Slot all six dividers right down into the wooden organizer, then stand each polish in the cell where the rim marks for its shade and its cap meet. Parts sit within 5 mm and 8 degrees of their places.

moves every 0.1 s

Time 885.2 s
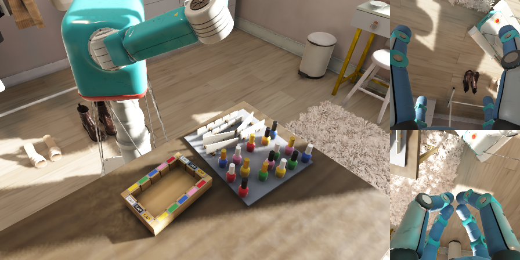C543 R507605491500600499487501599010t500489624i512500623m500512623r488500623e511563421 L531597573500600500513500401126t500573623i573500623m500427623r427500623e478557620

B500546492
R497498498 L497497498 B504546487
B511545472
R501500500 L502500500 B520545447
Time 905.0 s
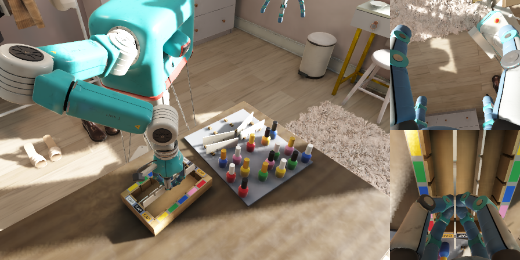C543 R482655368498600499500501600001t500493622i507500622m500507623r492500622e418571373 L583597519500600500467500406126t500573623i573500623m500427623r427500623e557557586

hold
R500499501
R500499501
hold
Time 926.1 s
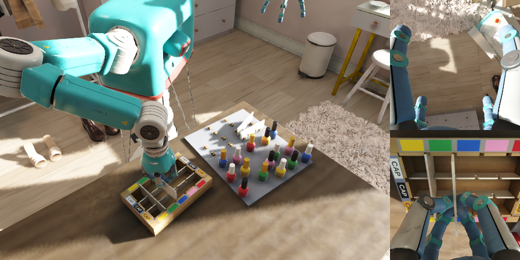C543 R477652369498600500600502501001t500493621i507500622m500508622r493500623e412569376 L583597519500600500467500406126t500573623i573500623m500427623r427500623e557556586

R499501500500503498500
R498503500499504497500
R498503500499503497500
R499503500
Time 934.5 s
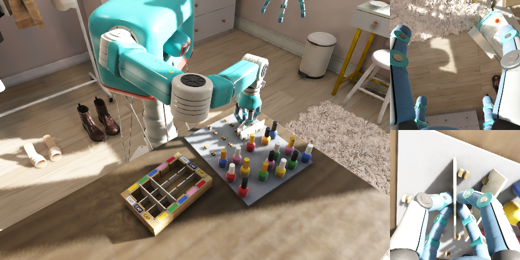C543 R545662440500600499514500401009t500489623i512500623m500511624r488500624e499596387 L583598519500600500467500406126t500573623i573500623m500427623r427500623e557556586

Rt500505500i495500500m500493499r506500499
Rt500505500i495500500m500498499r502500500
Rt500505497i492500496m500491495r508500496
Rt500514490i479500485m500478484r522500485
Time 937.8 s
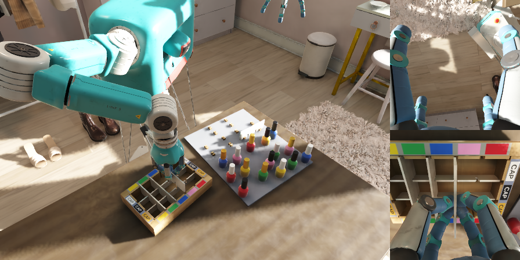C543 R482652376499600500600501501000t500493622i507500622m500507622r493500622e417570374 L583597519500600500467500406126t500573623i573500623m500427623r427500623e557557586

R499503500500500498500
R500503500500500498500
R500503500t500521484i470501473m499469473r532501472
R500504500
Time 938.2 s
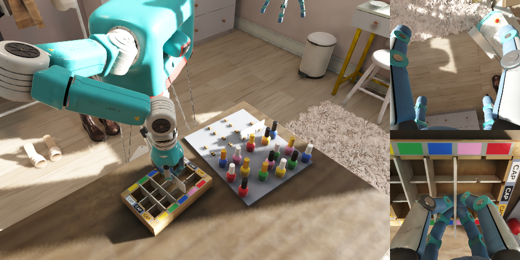C543 R482654376501600500600499501000t500493622i507500622m500507622r493500622e416570374 L583597519500600500467500406126t500573623i573500623m500427623r427500623e557557586

R499503500
R499501501
Rm499469474
hold
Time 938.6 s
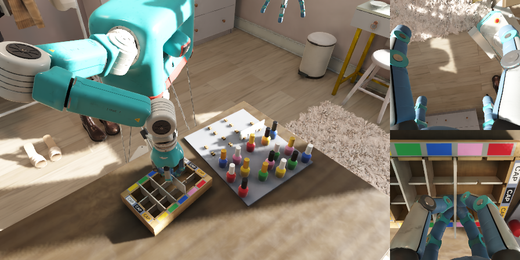C543 R482655376501600500600499501000t500493622i507500622m500507622r493500622e417570374 L583597519500600500467500406126t500573623i573500623m500427623r427500623e557557586

hold
Ri470501473m499469473r532501472
Ri470501473m499469473r532501472
R500500500i470501473m499469474r532501472
Ri470501473m499469474r532501472
Ri470501473m499469474r532501472
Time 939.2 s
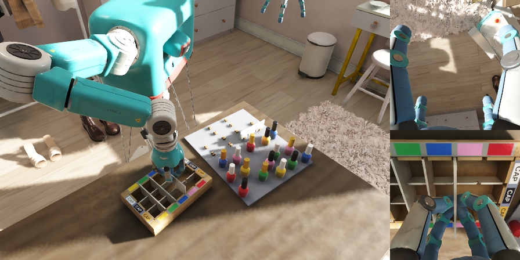C543 R482655376501600500600499501000t500493622i507500622m500507622r493500622e417570374 L583597519500600500467500406126t500573623i573500623m500427623r427500623e557557586

Ri470501473m499469474r532501472
Ri470501473m499469474r532501472
Ri470501473m499469474r532501472
R499501500t499521484i470501473m499469474r532501472
R499502500t499521484i470501473m498469474r532501472
R499506500t499521484i470501473m498469474r532501472
R499510500t499521484i470501473m498469474r532501472
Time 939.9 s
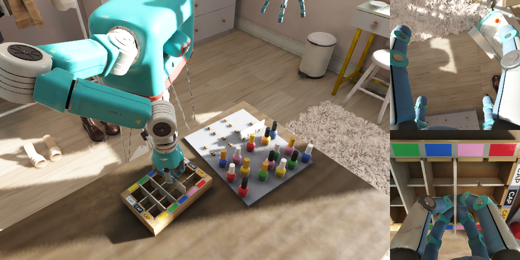C543 R482657376501600500600499501000t500493622i507500622m500507622r493500622e417571374 L583597519500600500467500406126t500573623i573500623m500427623r427500623e557557586

R499512500t499521484i470501473m498469474r532501472
R499512500t499521484i470501473m498469474r532501472
R499511501t499521484i470501473m498469474r532501472
R499511501t499521484i470501473m498469474r532501472
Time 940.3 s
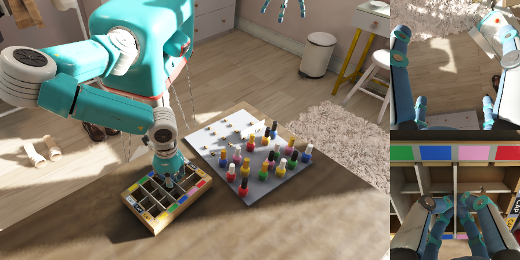C543 R482662376501600500600499501000t500493622i507500622m500507622r493500622e419572372 L583597519500600500467500406126t500573623i573500623m500427623r427500623e557557586

R499510500t499521484i470501473m498469474r532501472
R499511500m500468472
R499512500
hold
R499507500
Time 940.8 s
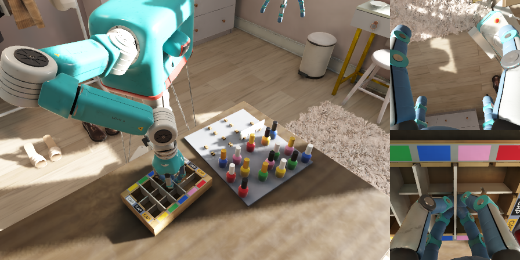C543 R482662376502600499600498501000t500494622i507500622m500507622r493500622e420572372 L583597519500600500467500406126t500573623i573500623m500427623r427500623e557557586

R499503500501500501500
R499501500
R499500500
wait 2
Rt500511493i483500489m500482488r518500488
Rt500499500i499500500m500499500r501500500
Rt500499500i501500500m500501500r499500500
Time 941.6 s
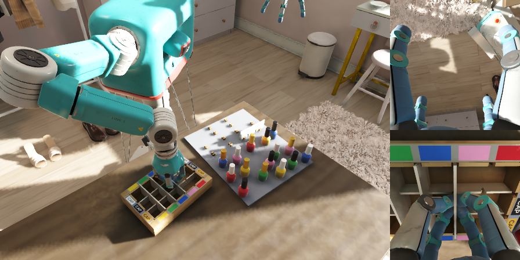C543 R482662376501600500600499501003t500492622i508500622m500508623r492500623e419572372 L583597519500600500467500406126t500573623i573500623m500427623r427500623e557557586

Rt500498500i503500500m500503500r497500500
Rt500497499i503500499m500503499r497500499
Rt500495500i505500500m500506500r494500500
Rt500493501i506500501m500507501r493500501
Rt500494501i507500501m500507501r493500501
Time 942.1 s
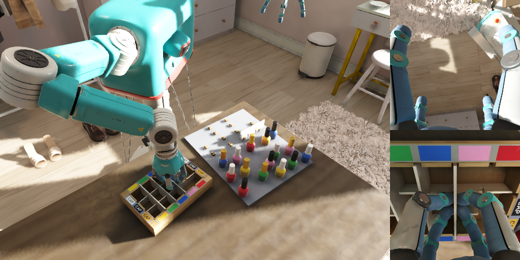C543 R482662375501600500600499501011t500488621i512500621m500513622r487500622e420572372 L583597519500600500467500406126t500573623i573500623m500427623r427500623e557557586

R499496501t500494502i507500502m500503501r497500501
R499489501t500494502i507500502
R502478504500497500500
R509468509500491500500t500503499i495500498m500495498r505500498
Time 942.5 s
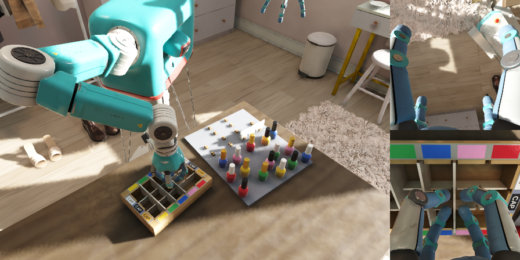C543 R483658376501600500600499502021t500482623i518500623m500516623r484500623e418571373 L583597519500600500467501406126t500573623i573500623m500427623r427500623e557557586

R522468520500484500500t500509497i488500495m500489495r511500495
R537476533499477500500t500502499i497500499m500497499r503500499
R546486541499473500500t500504498i494500497m500494497r506500497
R549494543500472500500t500497502i504500503m500506503r494500503e562519486
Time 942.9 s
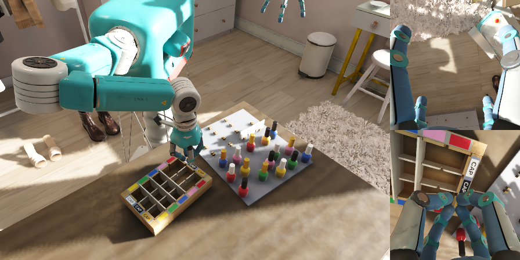C543 R497648388501600500594499533010t500487621i512500621m500510621r490500621e430576368 L583597519500600500467501406126t500573623i573500623m500427623r427500623e557557586

R549497544500472500500
R549498544499472500500t500497502
R549499544500472500500m500503501r497500501
R550499545500471500500i501500500
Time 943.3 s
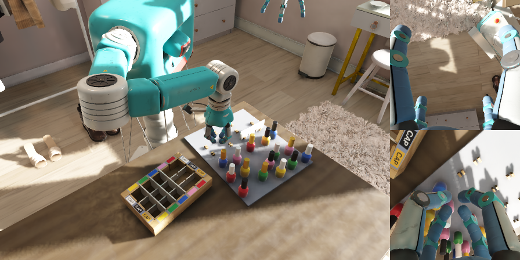C543 R520648406500600500572500569016t500485623i515500623m500515623r485500623e460584367 L583597519500600500467501406126t500573623i573500623m500427623r427500623e557557586

R549499545499472500500
R549500545499472500500e564510529
R546505542500473500500e556510532
R540512537500475500500e546513531
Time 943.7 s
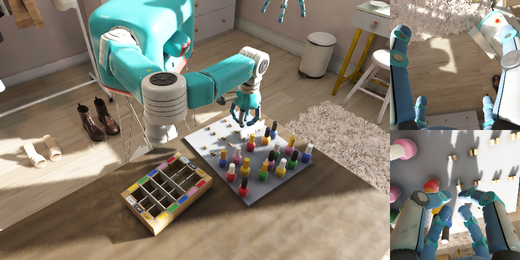C543 R542649425499600500537501593017t500485623i515500623m500515623r484500623e488589378 L583598519500600500467501406126t500573623i573500623m500427623r427500623e557557586

R528517527500481499500e531513524
R513517514500489499500
R503512504500495499500
hold
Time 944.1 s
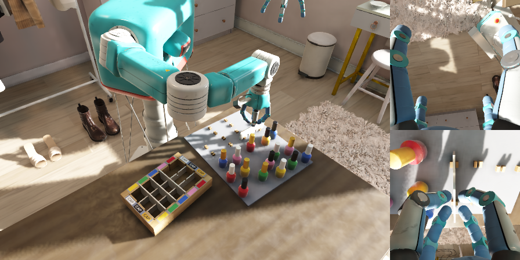C543 R550656432499600500518501598017t500485623i515500623m500515623r484500623e497594385 L583597519500600500467501406126t500573623i573500623m500427623r427500623e557556586

hold
hold
hold
hold
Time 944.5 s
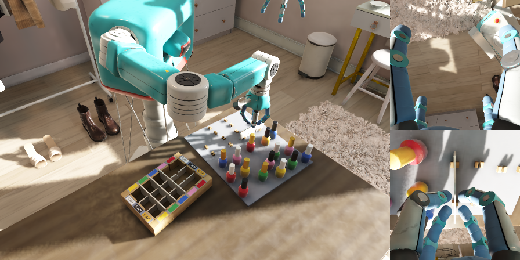C543 R550656432499600500518500598017t500485623i515500623m500515623r484500623e497594385 L583598519500600500467500406126t500573623i573500623m500427623r427500623e557557586

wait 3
R499499500
R499501500
R499504500
R499505500
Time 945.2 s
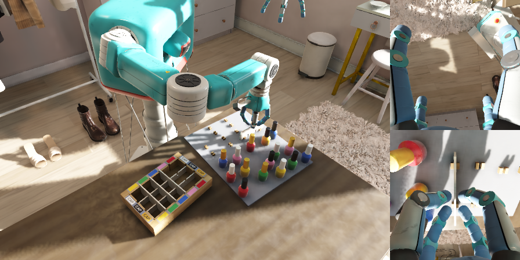C543 R550658432499600500518500598017t500485623i515500623m500515623r484500623e497594385 L583598519500600500467500406126t500573623i573500623m500427623r427500623e557557586

R499506500
R499507500
R499508500
R500507500
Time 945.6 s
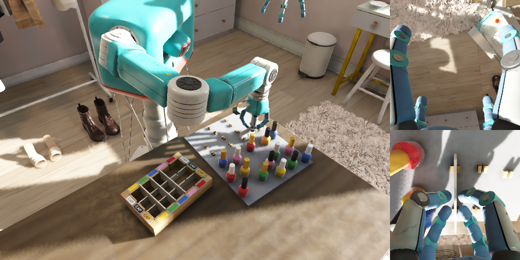C543 R550661431499600500518500598017t500485623i515500623m500515623r484500623e497596385 L583598519500600500467500406126t500573623i573500623m500427623r427500623e557557586

R499504500
R499501501
hold
hold
Rt500504500i496500500m500496500r504500500
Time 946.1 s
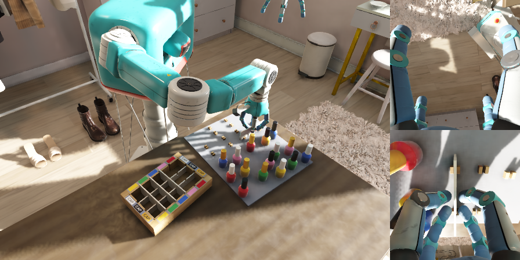C543 R550662432499600500518500598017t500485623i515500623m500515623r484500623e497597385 L583598519500600500467500406126t500573623i573500623m500427623r427500623e557557586

Rt500505500i495500500m500495500r505500500
Rt500505500m500495500r505500500
Rt500505500i495500500m500494500r506500500
Rt500505500i495500500m500494500r506500500
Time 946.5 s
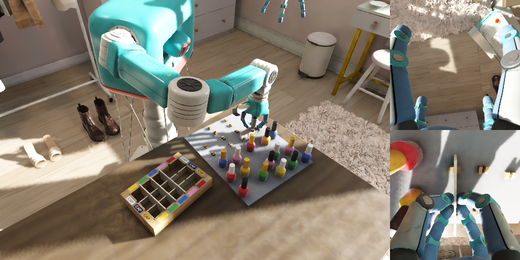C543 R550662432499600500518500598007t500490624i511500624m500510624r490500624e497597385 L583598519500600500467500406126t500573623i573500623m500427623r427500623e557557586

Ri495500500m500494500r506500500
Rt500505496i492500495m500492495r508500495
Rt500515490i479500485m500479485r521500485
Rt500523482i469500473m500469472r531500472
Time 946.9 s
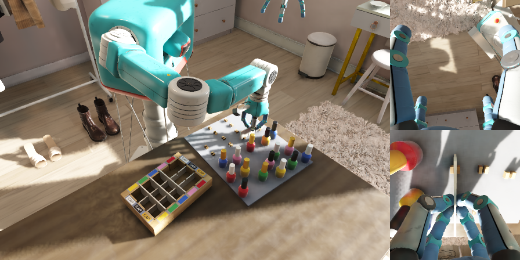C543 R550662431499600500518500598002t500492623i508500622m500508623r492500623e497597385 L583598519500600500467500406126t500573623i573500623m500427623r427500623e557557586

Rt500523482i469500472m500468471r532500471
R499497500t500522483i470500474m500469473r531500473
R499493500
R499485500500501500500t500521484
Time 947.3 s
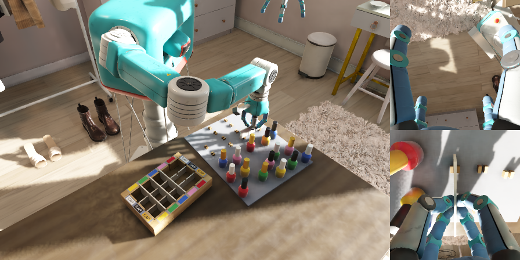C543 R550661431499600500519500598001t500493622i507500622m500507622r493500622e497597385 L583598519500600500467500406126t500573623i573500623m500427623r427500623e557557586

R497473497500506500500
R491462493500512500500
R478459482500520500500
R466464471500526500500
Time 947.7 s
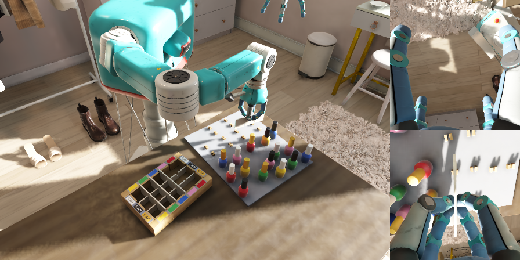C543 R543646426499600500540501591001t500493622i507500622m500507622r493500622e492590381 L583598519500600500467500406126t500573623i573500623m500427623r427500623e557557586

R457476462500528500500e452481471
R453489459500528500500e444484472
R451496458500528500500
R450498457500529501500
